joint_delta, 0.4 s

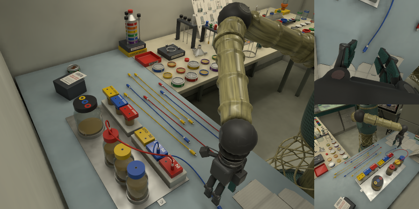R joints 114 0 70 85 117 74 137, 688 258 98, 0 -1 -100, -86 -50 1, 60. Torso joints 524. Camera 929 621 737, -10 -77 -63, -99 12 1

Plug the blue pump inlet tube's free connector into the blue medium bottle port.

R498499498502498496502500
